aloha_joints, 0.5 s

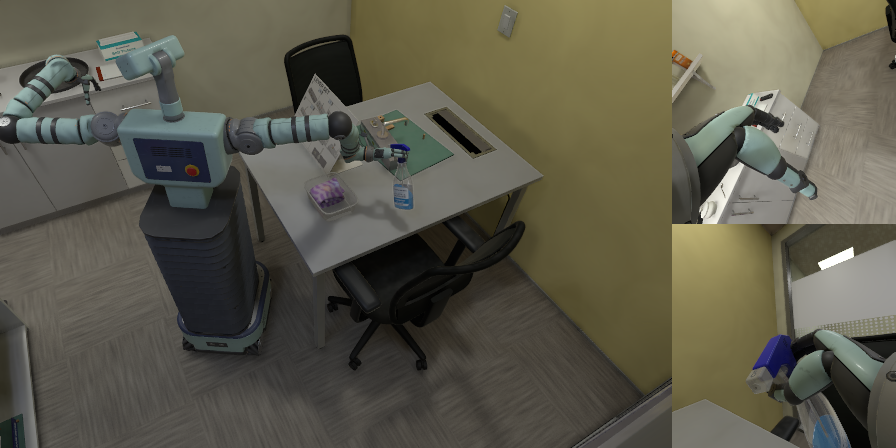R joints 6 104 -60 98 156 111 -20, 219 -786 269, 37 -85 -37, -65 -52 55, 32, tips 11 19 103, 17 64 105, 4 62 104. L joints -49 84 68 125 113 -80 43, 326 455 388, 0 1 -100, -100 0 0, 81, tips 13 10 103, 18 -89 104, 3 -89 105. Torso joints 296. Base. Camera -1192 -590 1440, 66 3 -75, 6 -100 2
[-0.848, 1.473, 1.179, 2.173, 1.964, -1.400, 0.758, 1.00, 0.013, 0.010, 0.103, 0.018, -0.089, 0.104, 0.003, -0.089, 0.105, 0.103, 1.813, -1.044, 1.702, 2.718, 1.946, -0.341, 0.39, 0.011, 0.019, 0.103, 0.017, 0.064, 0.105, 0.004, 0.062, 0.104, 0.296, 0.000, 0.000, 0.000]

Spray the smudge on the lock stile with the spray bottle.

[-0.848, 1.472, 1.178, 2.172, 1.965, -1.400, 0.756, 1.00, 0.013, 0.010, 0.103, 0.018, -0.089, 0.104, 0.003, -0.089, 0.105, -0.052, 2.112, -1.171, 2.082, 2.594, 1.734, 0.178, 0.21, 0.013, 0.041, 0.097, 0.018, 0.047, 0.101, 0.003, 0.055, 0.102, 0.296, 0.000, 0.000, 0.000]
